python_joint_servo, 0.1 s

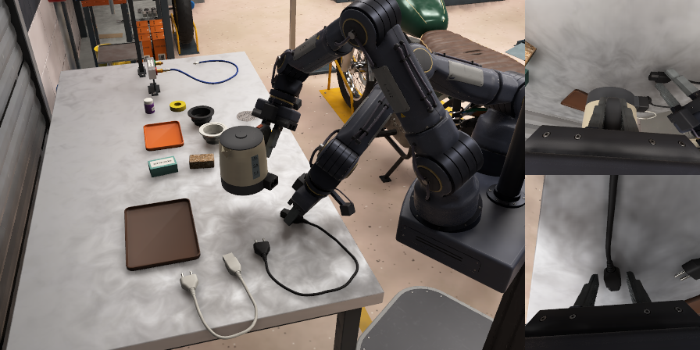R joints -57 87 34 54 -74 72 98, 338 360 871, 45 3 -89, -7 100 0, 46. L joints -12 34 -8 96 -55 72 128, 478 322 977, -4 59 -81, -100 -6 0, 20. Torso joints 513. Camera -242 1110 1661, 55 -60 -58, -74 -67 -2
right.servo_j([-0.993, 1.522, 0.588, 0.935, -1.290, 1.252, 1.705])
right.gripper.move(0.046)
left.servo_j([-0.202, 0.585, -0.133, 1.678, -0.962, 1.260, 2.227])
left.gripper.move(0.020)
torso.move(0.513)

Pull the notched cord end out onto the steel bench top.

right.servo_j([-0.982, 1.484, 0.630, 0.939, -1.297, 1.300, 1.684])
left.servo_j([-0.208, 0.587, -0.135, 1.677, -0.967, 1.269, 2.231])
left.gripper.move(0.000)
